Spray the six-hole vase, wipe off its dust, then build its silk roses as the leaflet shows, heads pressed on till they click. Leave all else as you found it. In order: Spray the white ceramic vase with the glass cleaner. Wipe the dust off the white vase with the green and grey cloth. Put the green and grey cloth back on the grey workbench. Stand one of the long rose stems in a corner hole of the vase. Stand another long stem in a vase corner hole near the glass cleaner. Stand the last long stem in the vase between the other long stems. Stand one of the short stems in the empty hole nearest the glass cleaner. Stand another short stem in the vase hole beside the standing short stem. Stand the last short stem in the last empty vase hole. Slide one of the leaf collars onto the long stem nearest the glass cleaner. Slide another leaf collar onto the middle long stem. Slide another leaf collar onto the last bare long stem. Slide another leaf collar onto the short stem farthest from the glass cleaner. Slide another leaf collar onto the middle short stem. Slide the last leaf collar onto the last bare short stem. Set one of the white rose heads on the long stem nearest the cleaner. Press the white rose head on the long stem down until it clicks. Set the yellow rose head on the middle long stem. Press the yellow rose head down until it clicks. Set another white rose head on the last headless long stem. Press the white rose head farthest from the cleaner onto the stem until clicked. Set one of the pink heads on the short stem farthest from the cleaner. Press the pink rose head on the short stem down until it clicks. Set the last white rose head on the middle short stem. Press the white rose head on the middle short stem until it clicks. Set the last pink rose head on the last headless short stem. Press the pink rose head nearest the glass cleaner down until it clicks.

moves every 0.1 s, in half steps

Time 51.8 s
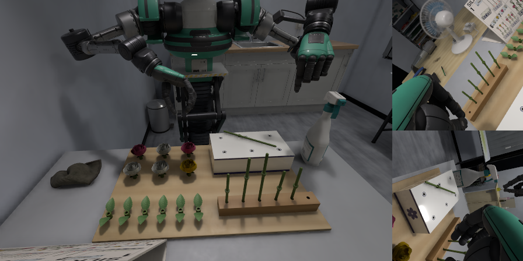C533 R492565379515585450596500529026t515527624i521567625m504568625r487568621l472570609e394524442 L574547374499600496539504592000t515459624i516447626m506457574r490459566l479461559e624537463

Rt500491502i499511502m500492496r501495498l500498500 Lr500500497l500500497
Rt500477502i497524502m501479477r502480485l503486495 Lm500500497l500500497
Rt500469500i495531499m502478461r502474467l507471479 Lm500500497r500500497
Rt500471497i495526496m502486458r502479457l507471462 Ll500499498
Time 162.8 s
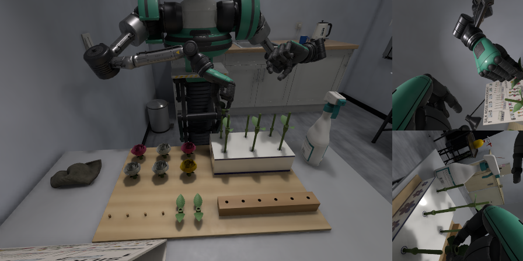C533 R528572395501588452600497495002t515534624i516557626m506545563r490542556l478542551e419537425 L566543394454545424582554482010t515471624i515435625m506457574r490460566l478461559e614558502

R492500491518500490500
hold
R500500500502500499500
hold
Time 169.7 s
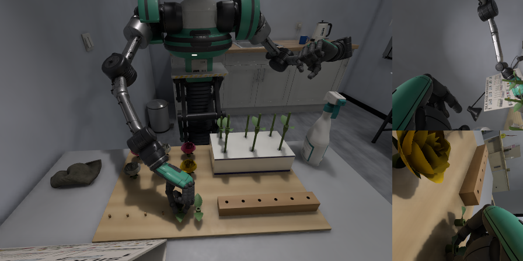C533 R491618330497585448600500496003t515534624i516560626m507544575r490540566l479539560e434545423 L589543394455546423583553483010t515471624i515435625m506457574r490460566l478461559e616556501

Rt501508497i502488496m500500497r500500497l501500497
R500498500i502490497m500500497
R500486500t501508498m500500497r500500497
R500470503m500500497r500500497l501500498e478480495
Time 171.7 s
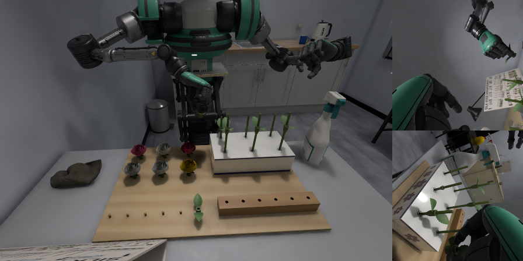C533 R510573392500587451600497496002t515534624i517558625m507545563r490542556l478542551e404530434 L589543395455546423583553483010t515471624i515435625m506457574r490460566l478461559e616556501

R600490527
R604498510
R608502502e601524450
R605504499e602516457
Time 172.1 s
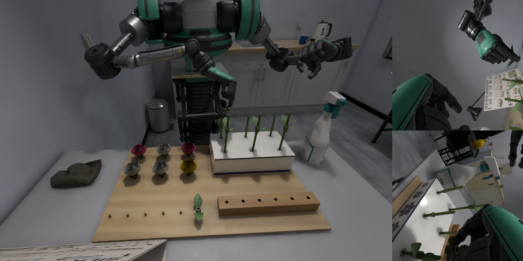C533 R532572396500587451600498496002t515534624i517558625m507545563r490542556l478542551e424537422 L590543394455546423583553483010t515471624i515435625m506457574r490460566l478461559e616556501

R600504498e597514467
R587504499e586512479
R558502499e556506490
R528500500
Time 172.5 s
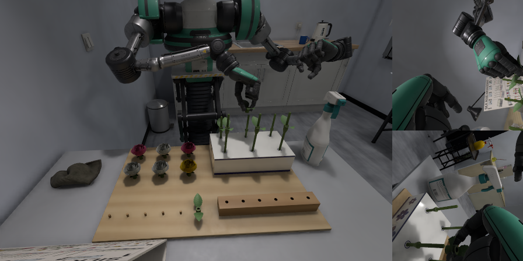C533 R550572396500587451600498495002t515534624i517558625m507545563r490542556l478542551e442539417 L590543394455546423583553483010t515471624i515435625m506457574r490460566l478461559e616556501

R507500499t502509497r500501499
hold
R499500498
hold
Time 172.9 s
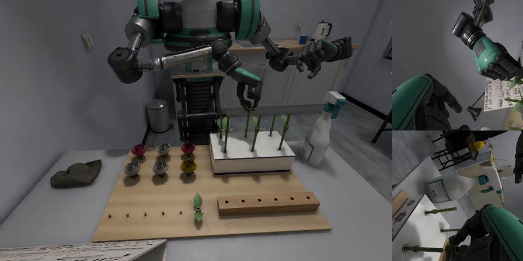C533 R551573396500587451600497496002t516534624i517558625m507545563r490543556l478542551e443539417 L589543394455546423583553483010t515471624i515435625m506457574r490460566l478461559e616556501

hold
hold
R497502497506500498500
R496504493511500494500
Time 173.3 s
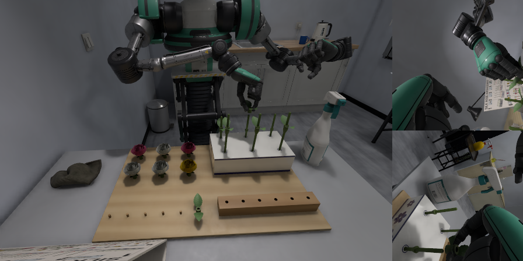C533 R551573396501588453600497496002t516534624i517558625m507545563r490543556l478542551e442539418 L590543395455546423583553483010t515471624i515435625m506457574r490460566l478461559e616556501

R496508493509500495500
R499510498
R498510501
R500510503
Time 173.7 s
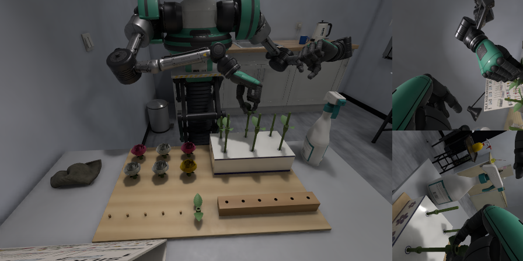C533 R550575395502590456600495495002t516534624i517558625m507545563r490543556l478542551e441540418 L589543394455546423583553483010t515471624i515435625m506457574r490460566l478461559e616556501

R500512500
R500510500
hold
R500500500
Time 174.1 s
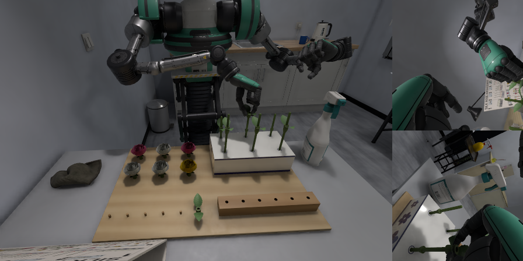C533 R550577395502590456600495495002t516534624i517558625m507545563r490543556l478542551e441541419 L589543394455546423583553483010t515471624i515435625m506457574r490460566l478461559e616556501

hold
hold
R500520500
R500538500t501506499i501493498
R498548501t500502499i500498499
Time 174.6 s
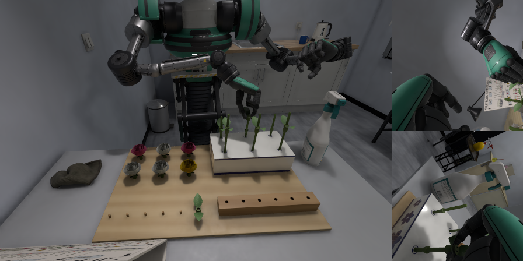C533 R550581395502590456600495495002t516534624i517558625m507545563r490543556l478542551e441543420 L589543394455546423583553483010t515471624i515435625m506457574r490460566l478461559e616556501

R498544501t500499500i500501500
R500534503t500499500
R500522500t500498500i500502500
R500512500t500498500i500502500
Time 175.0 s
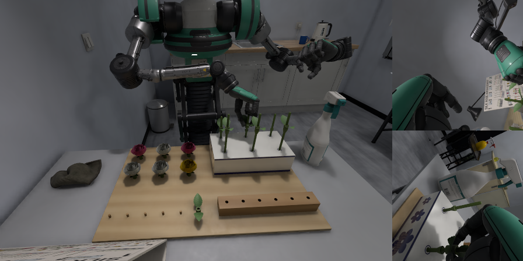C533 R550588395502590456600495495005t515532624i516559625m507545563r490543556l478542551e441546422 L589543394455546423583553483010t515471624i515435625m506457574r490460566l478461559e616556501

Rt500494500i499507500m500500502r500499501l500499501
Rt500495500i499507500r500499502l500500503
Rm500499507r500500505l500499504
R500496500m500497506r500499504l501498506 L506498501
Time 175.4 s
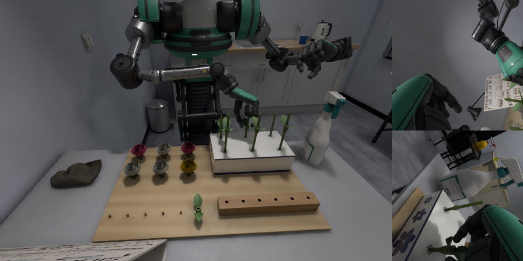C533 R550589395502590456600495495014t515527624i516566625m507545565r490542558l478541553e441546422 L589543394455546423583553483010t515471624i515435625m506457574r490460566l478461559e616556501

R500480500m499499507r500499507 L544500500
R500460500t500500501m499500506l501499502 L587500501e519484485
R500436500m499501505r500499504l500500502 L609500501501502502500e526476478
R492422499r500500502e493464479 L605500502e525474474
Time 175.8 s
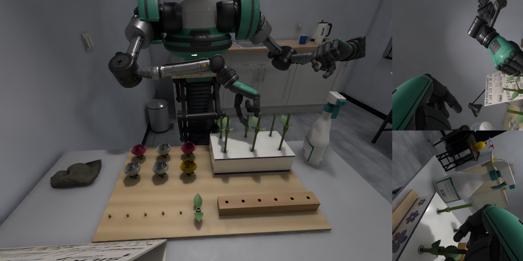C533 R550581395503590456600495495014t515526624i516567625m506543574r490540565l478540558e441543420 L605543395454546424583554483010t515471624i515435625m506457574r490460566l478461559e620553499

R457438501m500500501e460466492 L565498501e514482483
R419466502r500500501l501500501e422476512 L521498501e506492495
R394488504e399482528
R387494505
